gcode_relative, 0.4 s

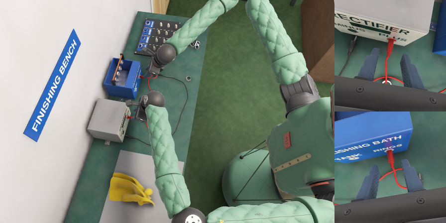R 747 -499 92, 51 -14 -85, -26 -97 0, 40. L 813 -257 93, 51 -14 -85, -25 -97 0, 39. Base. Camera 661 264 1187, -1 -43 -90, -100 6 -2

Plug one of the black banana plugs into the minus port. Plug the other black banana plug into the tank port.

T1 G91 G1 X-1.5 Y-0.7 Z0.0 A-0.2 B-0.4 C0.0 S39.7
T2 G91 G1 X-1.0 Y2.3 Z0.0 A-0.2 B-0.3 C-0.3 S38.7
